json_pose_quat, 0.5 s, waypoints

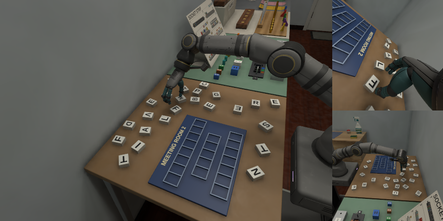R 634 3 73, 1 0 -100, 41 91 0, 51, tips 13 8 104, 18 71 105, 3 71 105. Base. Camera 362 580 556, 36 -67 -65, -90 -43 -6
{"arm": {"position": [0.634, 0.003, 0.073], "rotation": [0.003, 0.210, 0.978, 0.000], "gripper": 0.051, "thumb": [0.013, 0.008, 0.104], "index": [0.018, 0.071, 0.105], "middle": [0.003, 0.071, 0.105]}, "base": [0.000, 0.000, 0.000]}

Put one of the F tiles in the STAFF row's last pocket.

{"arm": {"position": [0.633, 0.003, 0.038], "rotation": [0.003, 0.212, 0.977, 0.000], "thumb": [0.013, 0.007, 0.104], "index": [0.018, 0.072, 0.105]}}
